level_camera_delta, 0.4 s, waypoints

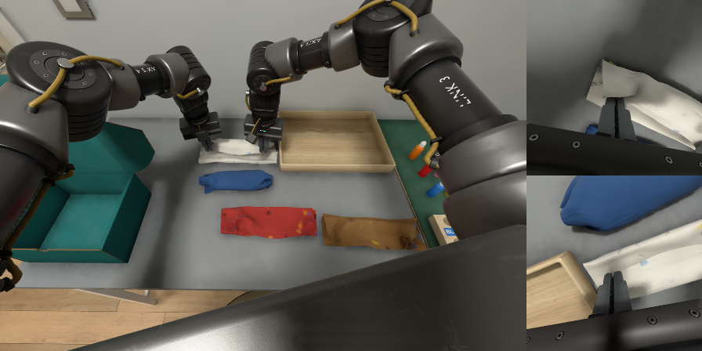R 1 539 485, -2 100 4, -99 -2 16, 2. L -182 542 495, 2 100 5, 97 -3 25, 2. Base. Head -14 55. Camera 594, 0 82 57, 100 0 0

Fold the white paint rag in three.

R501518483501500499501 L501516483500500501501 B500500500
